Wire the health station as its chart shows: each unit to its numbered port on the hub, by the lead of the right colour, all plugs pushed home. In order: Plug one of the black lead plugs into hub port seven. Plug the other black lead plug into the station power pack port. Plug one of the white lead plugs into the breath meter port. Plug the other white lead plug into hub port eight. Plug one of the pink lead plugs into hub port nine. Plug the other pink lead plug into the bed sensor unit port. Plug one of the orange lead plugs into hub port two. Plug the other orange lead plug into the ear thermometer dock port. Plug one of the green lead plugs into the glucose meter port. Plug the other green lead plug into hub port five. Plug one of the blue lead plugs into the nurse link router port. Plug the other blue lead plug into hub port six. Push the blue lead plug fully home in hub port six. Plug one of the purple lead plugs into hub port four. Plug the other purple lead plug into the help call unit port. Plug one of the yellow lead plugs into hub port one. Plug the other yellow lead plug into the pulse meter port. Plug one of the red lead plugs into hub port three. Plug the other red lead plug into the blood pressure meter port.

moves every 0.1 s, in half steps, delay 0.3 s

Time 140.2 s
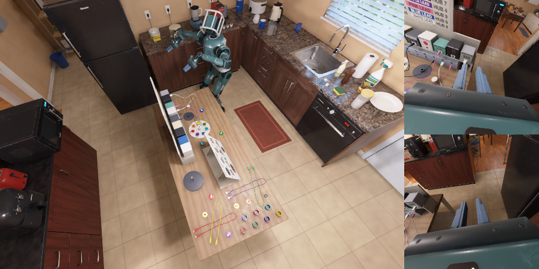C558 R370792723423542452448500585021e400791820 L429792630422540453448499585021e536769617

B503497507
B502498503
B503497503
B506494506
B510490510
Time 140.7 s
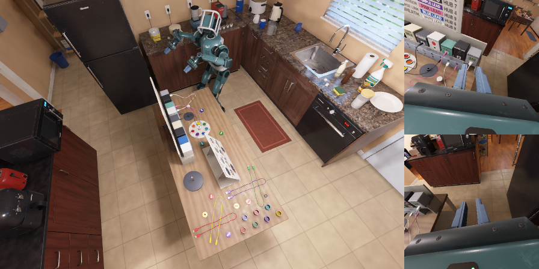C558 R367792716426542448443500582021e391791815 L430791626424540448443499582021e538769620

B514487513
B516485515
B518483518
B521480521
B524477524
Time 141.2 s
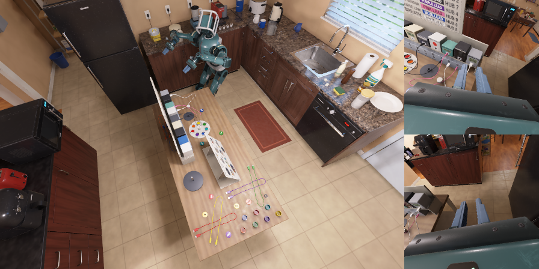C558 R360792712428542445440500580021e380791811 L427791625427540445440499580021e535769622

B527475526
B529474528
B530472530
B533470532
B534469533
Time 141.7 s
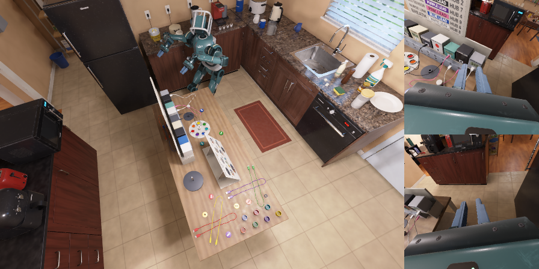C558 R345792701433542439433500574021e356791801 L420791620432540439433499574021e528769628

B536467535
B538465537
B539465538
B540464539
B540464539
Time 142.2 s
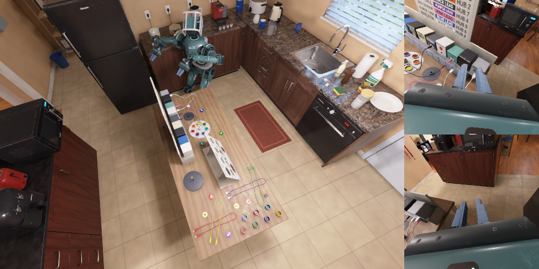C558 R326792682442542430423500564021e324791784 L411791612441540430424499565021e517769634

B541463540
B541463540
B541462540
B541462540
B541463540
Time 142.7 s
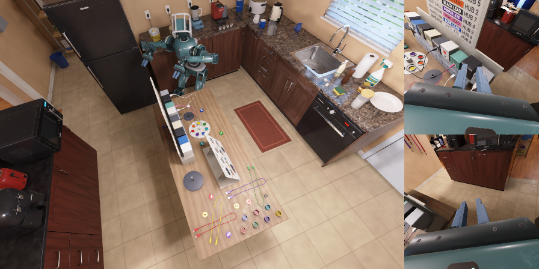C558 R308792658453542422414500552021e290791758 L402791602452540422415499552021e504769640

B541464539
B540465538
B538466537
B536467536
B534468534
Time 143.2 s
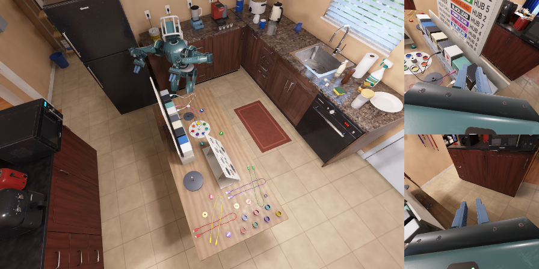C558 R293792632465542416408500538021e261791728 L395792590464540416408499539021e490769643

B532470532
B531471530
B529474527
B527476526
B524478524
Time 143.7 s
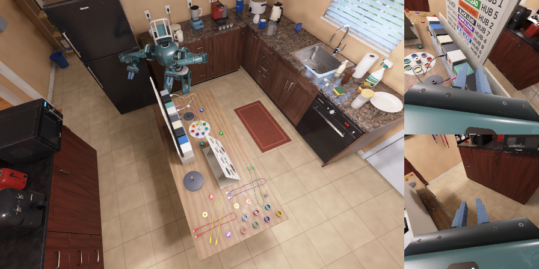C558 R284792608477542412403500526021e239791699 L391792580476540412404499526021e478769645

B521480521
B518483518
B516485516
B513487513
B509490510
